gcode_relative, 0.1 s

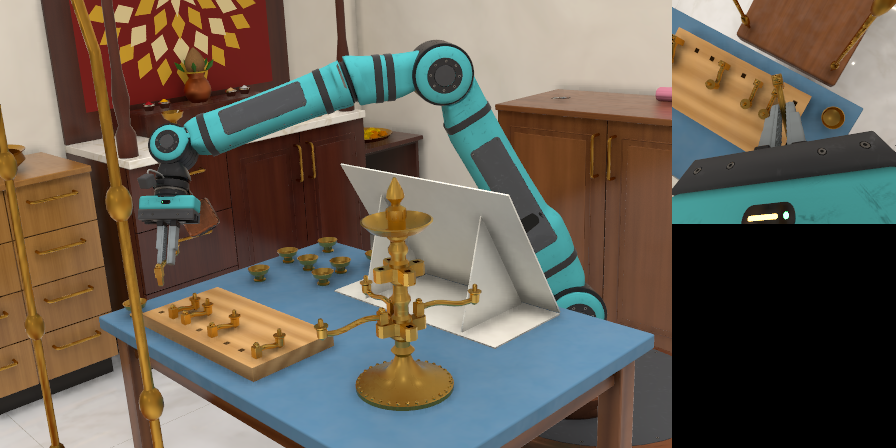R 894 -83 130, 23 45 -86, 91 -42 2, 8. Base. Camera 1002 1486 642, -27 -92 -29, -95 30 -7

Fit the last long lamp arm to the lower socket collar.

G91 G1 X-0.9 Y6.6 Z5.3 A-0.3 B-0.1 C4.1 S0.2
